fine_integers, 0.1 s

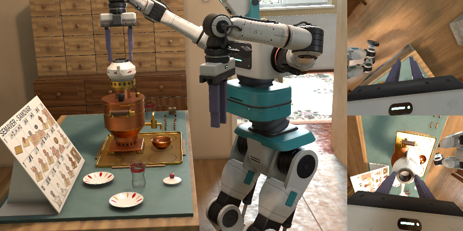R 529 -198 382, 7 12 -99, -86 51 0, 67. L 530 433 286, 0 0 -100, 87 50 1, 31. Base. Camera 1266 1472 675, -48 -83 -28, -86 51 -4
52903,-19824,38225,-14963,26200,1049,6656,52992,43320,28575,15734,27165,70,3126,0,0,0

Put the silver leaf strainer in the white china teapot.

52914,-19813,38160,-14991,26192,1039,7063,52997,43322,28574,15732,27167,67,3126,0,-2,-1
